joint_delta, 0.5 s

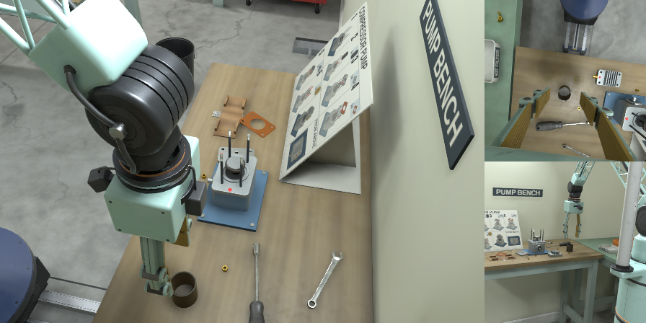R joints 6 47 93 0 41 -6, 858 -80 131, -3 1 -100, 0 100 1, 81. Torso joints 164. Base. Camera 1027 -374 725, -12 67 -74, 98 20 2

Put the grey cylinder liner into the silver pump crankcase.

R500518501500465500499
